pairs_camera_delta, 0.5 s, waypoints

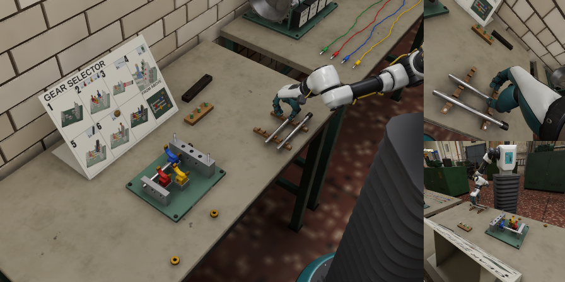R 250 -92 1533, -1 69 72, -78 -45 43, 26, tips 15 26 125, 23 67 125, 7 67 125, -10 40 66, -21 39 59. Base. Camera 1954, 1 -69 -72

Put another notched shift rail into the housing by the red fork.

position x=+0 y=+28 z=+29 rotation rx=+0.0 ry=+0.0 rz=+0.1 grip=-1 thumb thumb_x=+0 thumb_y=+0 thumb_z=+0 index index_x=+0 index_y=+0 index_z=+0 middle middle_x=+0 middle_y=+1 middle_z=+0 ring ring_x=+0 ring_y=+0 ring_z=-1 little little_x=+0 little_y=+0 little_z=+0 | base forward=+0 left=+0 turn_left=+0.0
